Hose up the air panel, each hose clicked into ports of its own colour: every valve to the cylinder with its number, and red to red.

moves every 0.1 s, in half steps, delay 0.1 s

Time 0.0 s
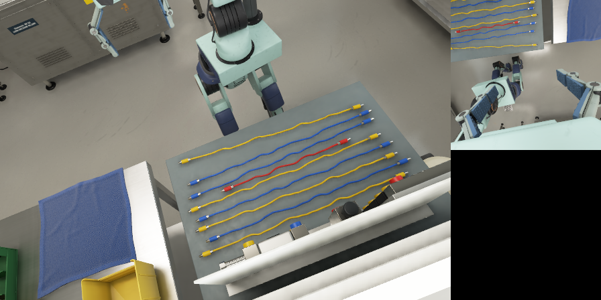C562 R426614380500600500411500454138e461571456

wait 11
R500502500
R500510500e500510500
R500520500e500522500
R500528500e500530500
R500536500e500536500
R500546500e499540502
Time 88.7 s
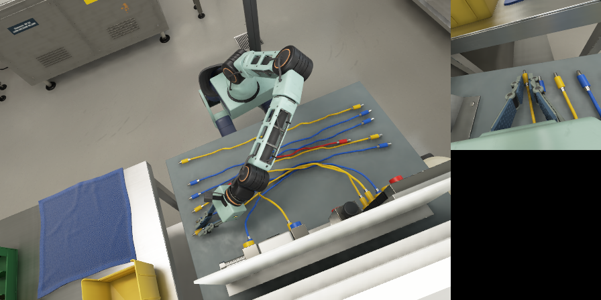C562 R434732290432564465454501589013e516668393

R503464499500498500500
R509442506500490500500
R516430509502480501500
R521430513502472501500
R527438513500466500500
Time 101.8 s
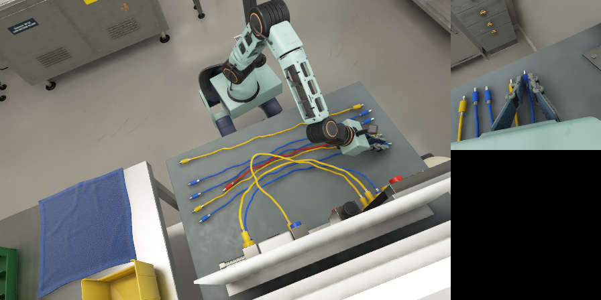C562 R585732353576565510513500401013e502643416

R500484500
R498466499500502500500
R493454495500510500500
R490450492500520500500
R487454490501528498500
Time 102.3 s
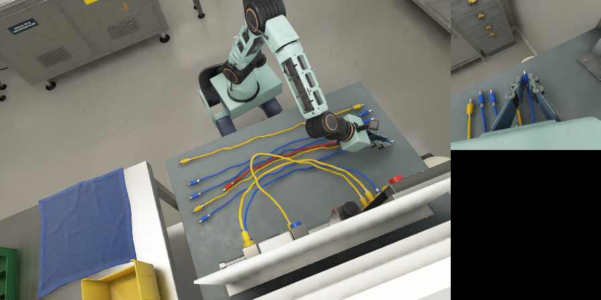C562 R585725352576565506507500400013e499641419

R483464489500534500500
R482472486500536500500
R484474485500536500500
R484478485500536500500
R484478485499536502500
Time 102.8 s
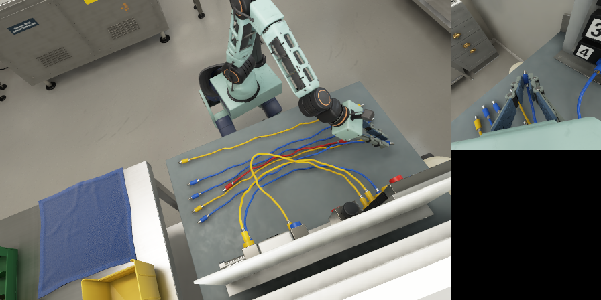C562 R580716349574564481475500403013e489635431

R483480484499536502500
R483482484502536501500
R483482482502536501500
R484482481500534500500
R484484481500534500500
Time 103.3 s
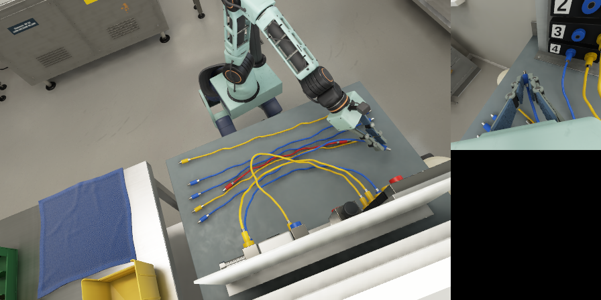C562 R576710344563565458444500417013e482632438

R485486479500534500500
R486486477500536500500e515502517
R483488472500536500500e526502517
R484488465500540500500
R484490459500538500500
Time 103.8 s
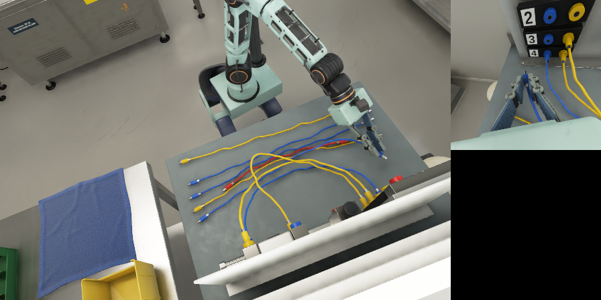C562 R572706338547564440421500439013e483632442

R485496457500534500500
R488498456500530500500
R495500455499524502500
R499500454499518502500
R503502460498512499500
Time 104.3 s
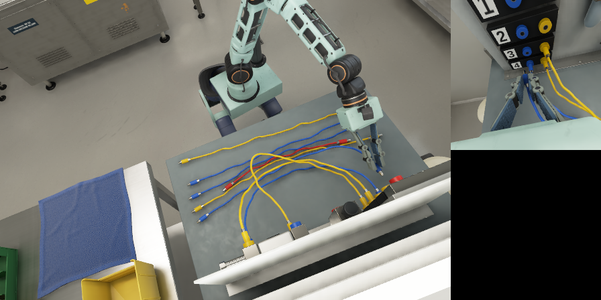C562 R569705326528565429407499463013e499636445

R505500472
R504500484
R500500496500500500500
hold
hold
